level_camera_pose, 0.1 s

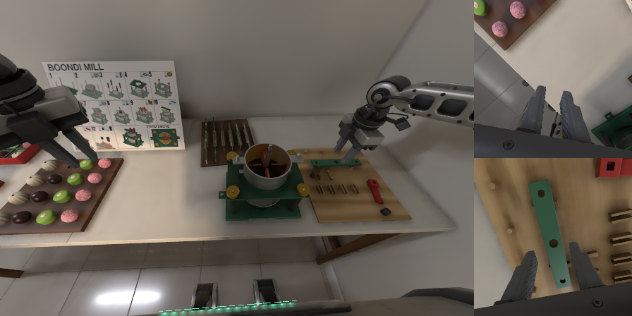R 344 382 350, 0 100 0, 4 0 -100, 42. L -307 235 206, 0 100 1, 79 0 62, 20. Base. Camera 1296, 0 75 66, 100 0 0
R586596337500600500504500400042 L423559301500600501579500562020 B500500500

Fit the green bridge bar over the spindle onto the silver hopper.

R586600337500600500504500400042
